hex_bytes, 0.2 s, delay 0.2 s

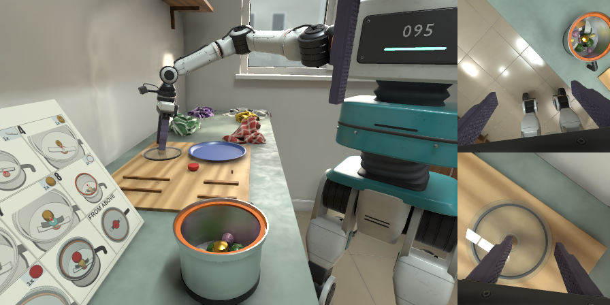R -257 297 926, -16 98 -6, -35 0 94, 73. L 185 33 265, 0 100 0, -75 0 66, 128. Base. Camera 334, 0 33 94, 100 -1 0

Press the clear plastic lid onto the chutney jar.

7F980381F8008008006E7800800800800800800000800800800
